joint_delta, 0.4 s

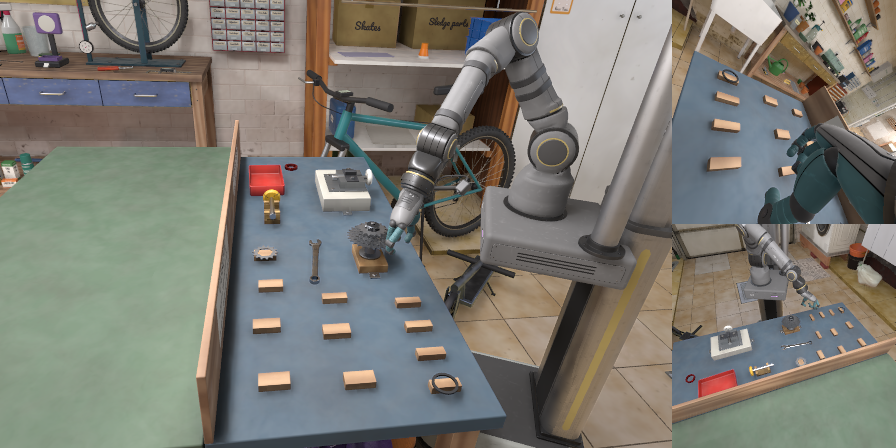R joints 8 29 59 118 -40 14 7, 345 346 910, 3 -2 -100, 36 93 0, 29, tips 13 11 91, 13 68 92, 5 37 63. Torso joints 532. Base. Camera 278 1112 1377, 22 -85 -48, -96 -28 6

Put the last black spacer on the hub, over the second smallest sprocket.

R186563334371442512624499t500500500i500500500m499500500 B500500500
